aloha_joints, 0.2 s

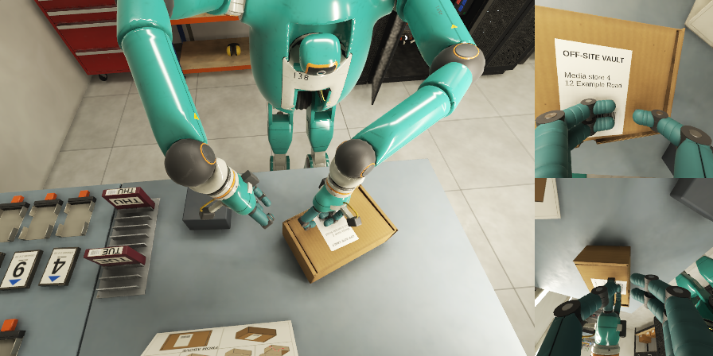R joints 115 50 -129 67 -17 61 -20, 563 -172 195, -5 44 -89, -90 -40 -15, 17, tips 0 -18 145, 12 17 147, -12 17 147. L joints 91 23 -81 64 -92 66 -7, 559 -43 92, 15 -19 -97, 37 -90 24, 21, tips 0 19 130, 12 -18 131, -12 -19 131. Torso joints 485. Base. Camera 804 -164 717, -53 0 -85, 5 100 -3
[1.595, 0.408, -1.412, 1.124, -1.607, 1.160, -0.127, 0.16, 0.000, 0.019, 0.130, 0.012, -0.018, 0.131, -0.012, -0.019, 0.131, 2.011, 0.868, -2.248, 1.162, -0.290, 1.069, -0.344, 0.14, 0.000, -0.018, 0.145, 0.012, 0.017, 0.147, -0.012, 0.017, 0.147, 0.485, 0.000, 0.000, 0.000]

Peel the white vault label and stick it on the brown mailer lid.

[1.584, 0.461, -1.423, 1.227, -1.629, 1.147, -0.071, 0.19, 0.000, 0.019, 0.130, 0.012, -0.017, 0.131, -0.012, -0.025, 0.135, 1.974, 0.838, -2.199, 1.008, -0.326, 1.235, -0.321, 0.14, 0.000, -0.018, 0.145, 0.012, 0.018, 0.147, -0.012, 0.016, 0.147, 0.484, 0.000, 0.000, 0.000]
